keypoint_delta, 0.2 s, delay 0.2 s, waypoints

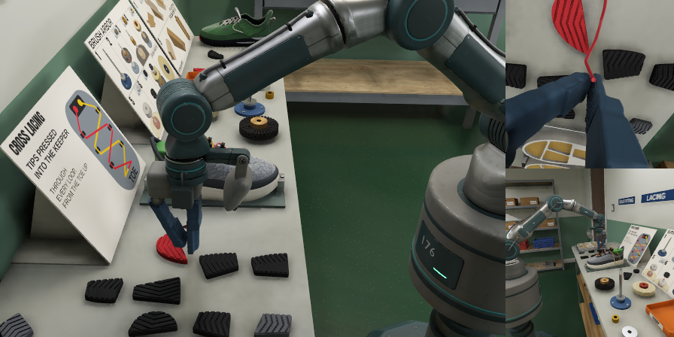R -97 580 660, -1 100 -6, 100 1 -6, 2. Base. Camera 1502, 1 54 84, 100 -2 0

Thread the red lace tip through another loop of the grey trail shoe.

R500542507505500499496500500 B500500500
